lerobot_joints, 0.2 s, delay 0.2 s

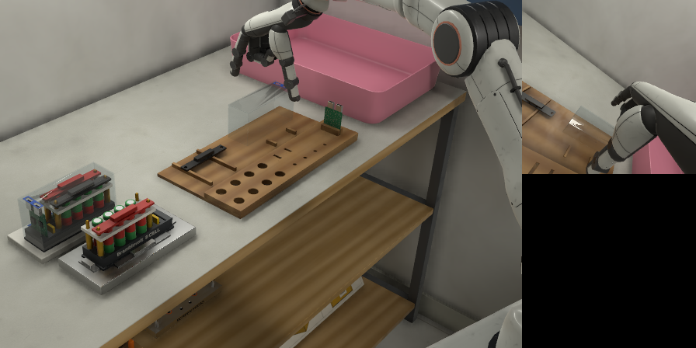R joints 8 46 54 8 54 -51, 874 -32 906, 2 1 -100, 95 31 2, 99, tips 21 -16 175, 22 148 176, 9 61 105, -14 57 94, -30 55 84. Torso joints 393. Camera -343 787 1604, 70 -47 -54, -54 -84 4
{"j1.pos": 8.0, "j2.pos": 46.2, "j3.pos": 54.0, "j4.pos": 7.7, "j5.pos": 54.3, "j6.pos": -50.7, "grip.pos": 73, "thumb_x.pos": 21.3, "thumb_y.pos": -15.7, "thumb_z.pos": 175.2, "index_x.pos": 21.9, "index_y.pos": 147.9, "index_z.pos": 176.0, "middle_x.pos": 9.2, "middle_y.pos": 61.5, "middle_z.pos": 105.1, "ring_x.pos": -14.2, "ring_y.pos": 57.2, "ring_z.pos": 93.6, "little_x.pos": -30.1, "little_y.pos": 55.2, "little_z.pos": 84.5, "t1.pos": 392.9}

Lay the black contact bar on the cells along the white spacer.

{"j1.pos": 6.2, "j2.pos": 42.7, "j3.pos": 55.5, "j4.pos": 2.2, "j5.pos": 53.7, "j6.pos": -39.9, "grip.pos": 64, "thumb_x.pos": 21.5, "thumb_y.pos": -6.6, "thumb_z.pos": 177.2, "index_x.pos": 21.1, "index_y.pos": 139.6, "index_z.pos": 178.5, "middle_x.pos": 9.2, "middle_y.pos": 61.5, "middle_z.pos": 105.3, "ring_x.pos": -14.2, "ring_y.pos": 57.3, "ring_z.pos": 93.6, "little_x.pos": -29.8, "little_y.pos": 55.2, "little_z.pos": 83.9, "t1.pos": 392.9}
